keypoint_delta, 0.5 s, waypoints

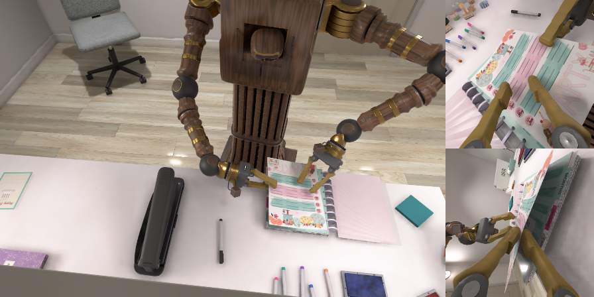R 147 796 495, 95 23 -22, -23 97 5, 1. L 262 795 496, -56 65 -51, -67 0 74, 32. Camera 851, -1 78 63, 100 2 0

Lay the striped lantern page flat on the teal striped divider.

R500499500508471498493531501 L500511499500501502499501501
